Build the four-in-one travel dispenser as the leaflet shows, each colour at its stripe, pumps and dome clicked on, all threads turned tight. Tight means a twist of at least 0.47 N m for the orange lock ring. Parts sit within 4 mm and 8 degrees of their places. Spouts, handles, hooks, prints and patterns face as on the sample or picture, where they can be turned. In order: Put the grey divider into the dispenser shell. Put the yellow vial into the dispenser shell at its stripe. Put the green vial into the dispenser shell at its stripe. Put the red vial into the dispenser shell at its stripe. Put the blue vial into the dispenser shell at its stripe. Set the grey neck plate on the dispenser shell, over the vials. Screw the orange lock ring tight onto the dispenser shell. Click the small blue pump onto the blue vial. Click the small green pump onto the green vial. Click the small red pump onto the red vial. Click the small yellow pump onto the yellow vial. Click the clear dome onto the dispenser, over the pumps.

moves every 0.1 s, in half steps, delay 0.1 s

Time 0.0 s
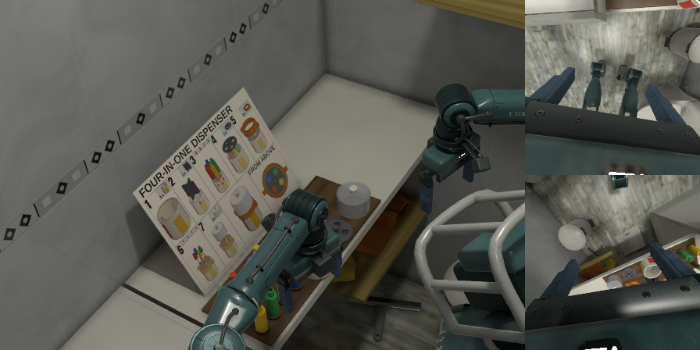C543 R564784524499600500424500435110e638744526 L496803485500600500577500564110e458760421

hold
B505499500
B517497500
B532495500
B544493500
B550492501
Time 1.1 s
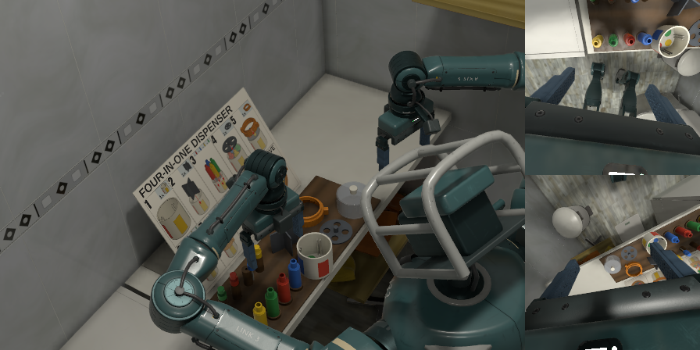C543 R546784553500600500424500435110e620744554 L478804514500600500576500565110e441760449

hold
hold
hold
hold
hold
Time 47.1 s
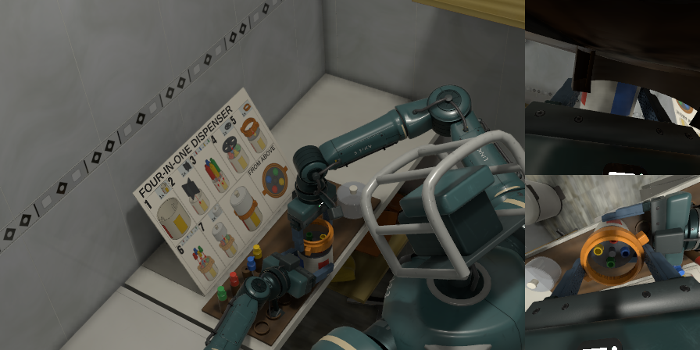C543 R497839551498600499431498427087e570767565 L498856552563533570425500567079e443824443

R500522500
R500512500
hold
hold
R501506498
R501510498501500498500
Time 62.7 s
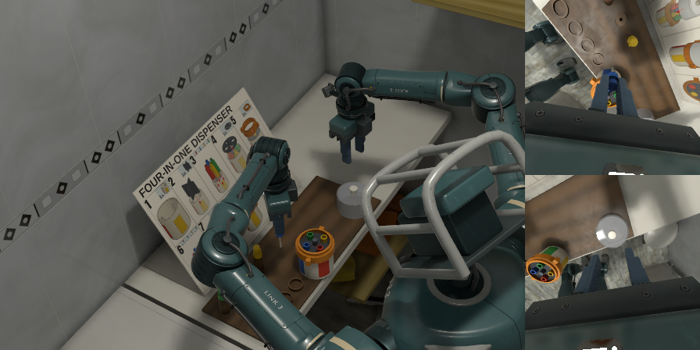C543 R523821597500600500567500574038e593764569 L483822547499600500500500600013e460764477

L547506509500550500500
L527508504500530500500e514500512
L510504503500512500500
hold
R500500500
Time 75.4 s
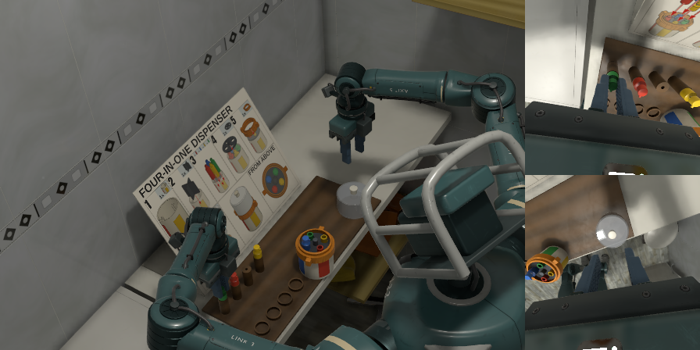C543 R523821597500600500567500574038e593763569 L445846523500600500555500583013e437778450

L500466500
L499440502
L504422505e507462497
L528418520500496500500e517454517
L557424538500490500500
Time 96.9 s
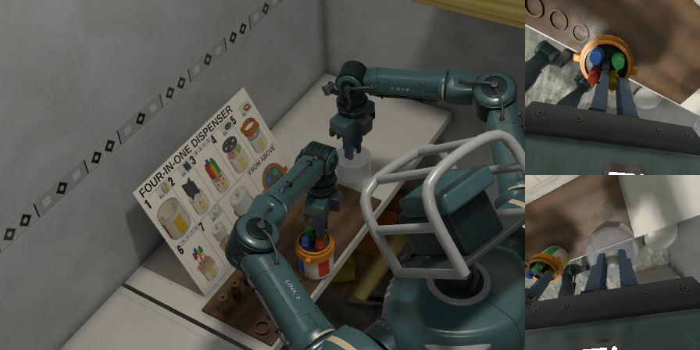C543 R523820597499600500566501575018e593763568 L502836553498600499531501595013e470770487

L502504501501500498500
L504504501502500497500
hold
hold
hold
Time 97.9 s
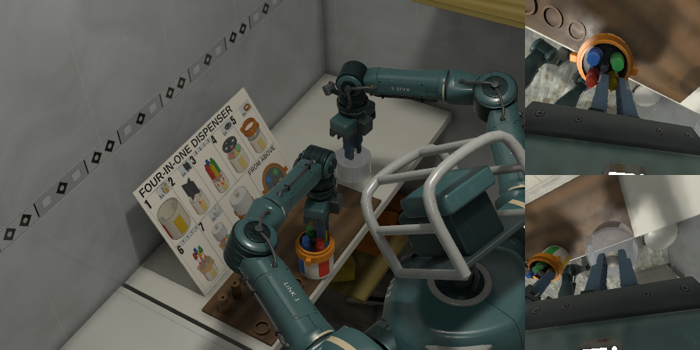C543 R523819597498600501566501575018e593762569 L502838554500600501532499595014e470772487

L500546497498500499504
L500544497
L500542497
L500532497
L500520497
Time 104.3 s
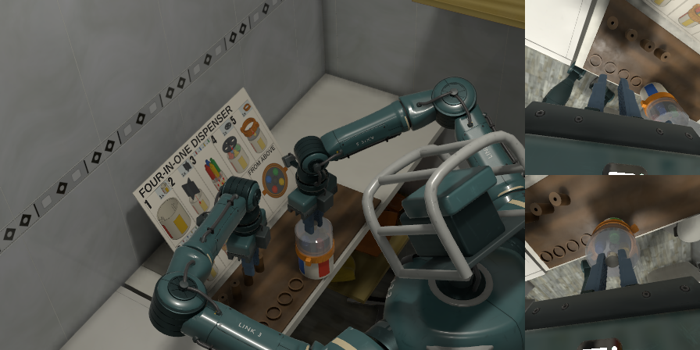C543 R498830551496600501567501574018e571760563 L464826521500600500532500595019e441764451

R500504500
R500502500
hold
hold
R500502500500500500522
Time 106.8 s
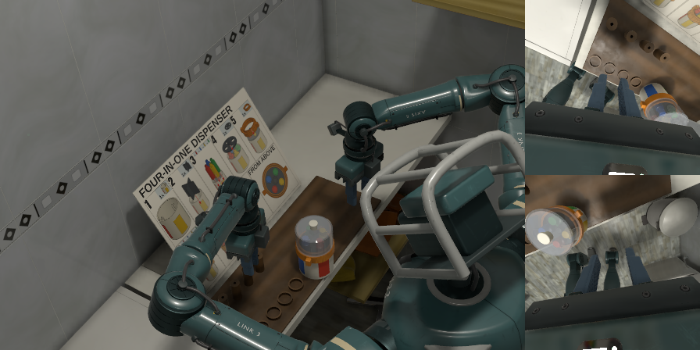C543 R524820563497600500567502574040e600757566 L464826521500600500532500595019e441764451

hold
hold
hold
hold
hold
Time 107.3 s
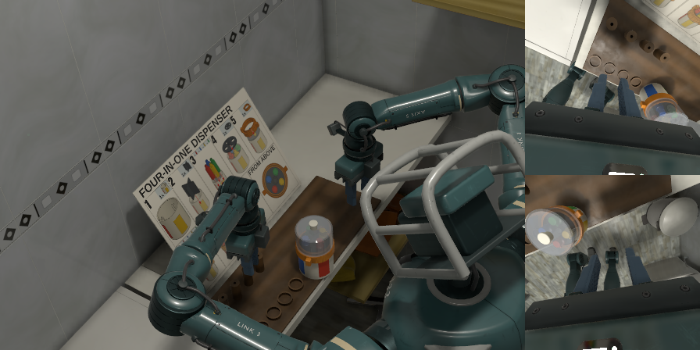C543 R524820563497600500567502574040e600757566 L464826521500600500532500595019e441764451

hold
hold
hold
hold
hold
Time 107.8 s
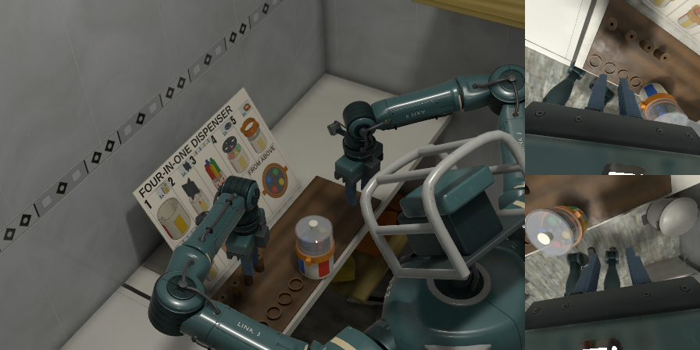C543 R524820563497600500567502574040e600757566 L464826521500600500532500595019e441764451

done
